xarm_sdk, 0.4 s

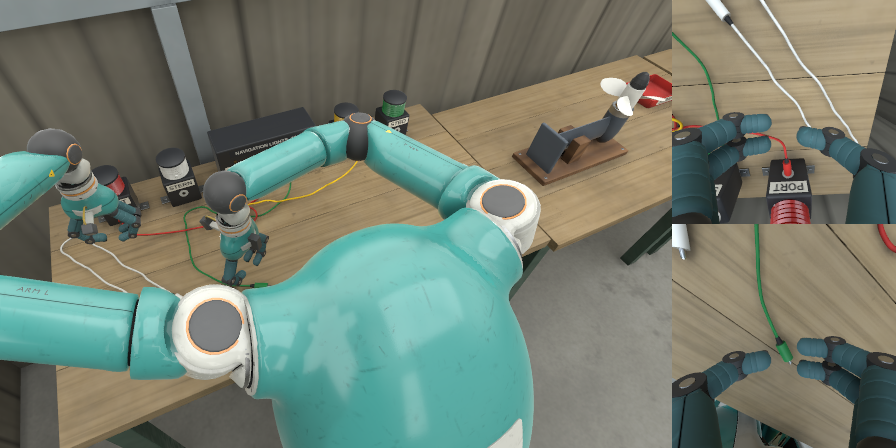R 309 150 878, -1 0 -100, 67 -75 -1, 22, tips 0 -20 130, 12 19 131, -12 19 130. L 458 377 930, 1 0 -100, 12 99 0, 22, tips 0 20 130, 12 -19 130, -12 -19 131. Base. Camera -175 189 1614, 55 -28 -79, -42 -91 2
right.set_servo_cartesian([308.5, 149.6, 877.8, -179.5, 0.7, 41.8])
right.set_gripper_position(152)
right.move_thumb(0.0, -20.4, 129.5)
right.move_index(11.5, 19.4, 130.5)
right.move_middle(-11.5, 19.1, 130.3)
left.set_servo_cartesian([457.6, 377.3, 930.1, -179.9, 0.4, 173.3])
left.set_gripper_position(148)
left.move_thumb(0.0, 20.1, 129.6)
left.move_index(11.5, -19.0, 130.4)
left.move_middle(-11.5, -19.0, 130.6)
base.move(0.0, 0.0, 0.0)

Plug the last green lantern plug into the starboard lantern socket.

right.set_servo_cartesian([299.7, 142.7, 860.0, -179.2, 0.3, 55.6])
right.move_thumb(0.0, -20.8, 129.9)
right.move_index(11.5, 19.4, 130.4)
right.move_middle(-11.5, 19.2, 130.1)
left.set_servo_cartesian([457.7, 377.2, 930.0, -179.9, 0.4, 173.3])
left.set_gripper_position(150)
left.move_thumb(0.0, 20.0, 129.6)
left.move_index(11.5, -19.1, 130.3)
left.move_middle(-11.5, -19.1, 130.3)
base.move(0.1, 0.1, 0.0)
